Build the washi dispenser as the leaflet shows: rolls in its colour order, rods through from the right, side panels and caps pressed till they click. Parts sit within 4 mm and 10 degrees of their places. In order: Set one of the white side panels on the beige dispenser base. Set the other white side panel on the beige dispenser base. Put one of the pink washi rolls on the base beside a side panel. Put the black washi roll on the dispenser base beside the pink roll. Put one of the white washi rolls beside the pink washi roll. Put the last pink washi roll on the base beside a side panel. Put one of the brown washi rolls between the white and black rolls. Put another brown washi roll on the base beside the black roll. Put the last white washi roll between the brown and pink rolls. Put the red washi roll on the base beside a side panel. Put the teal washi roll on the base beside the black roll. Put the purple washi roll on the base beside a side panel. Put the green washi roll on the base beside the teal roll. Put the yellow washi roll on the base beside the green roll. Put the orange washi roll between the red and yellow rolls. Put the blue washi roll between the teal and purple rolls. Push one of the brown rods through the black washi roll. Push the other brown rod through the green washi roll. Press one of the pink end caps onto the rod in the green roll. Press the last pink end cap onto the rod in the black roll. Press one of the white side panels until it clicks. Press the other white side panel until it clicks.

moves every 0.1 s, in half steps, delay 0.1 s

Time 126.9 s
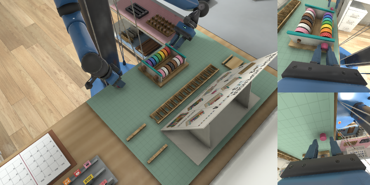C557 R468700397532591528433500575040e418640454 L531698444438557446434500575021e502640515

hold
R500500500
R500500500500500500460 L500500500500500498515
hold
L500500500500500500500
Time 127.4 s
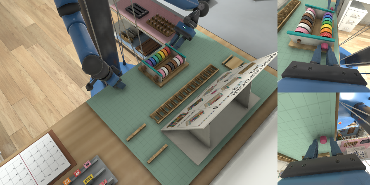C557 R468702397532591528433500575040e418640453 L531698444439558446434500575021e501640515

hold
hold
hold
hold
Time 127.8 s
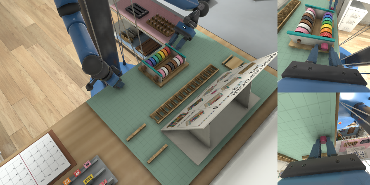C557 R468702397532591528433500575021e418640453 L531698444439557446434500575036e502640515

hold
R500498500 L502496502
R504484498 L511484509500502498500
R512472497 L517470515500504496504
R531478492 L511466507497508492500
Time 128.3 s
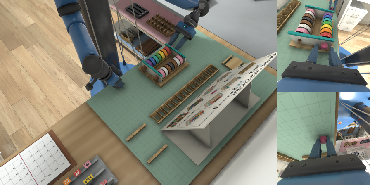C557 R469701397532591528433500575021e418640453 L532696445439558446434500575036e502640515

R553490484 L502464496497514486500
R574498476 L493458486496520480500
R590500469 L489454481496522476500
R594500469 L486454479494524476500
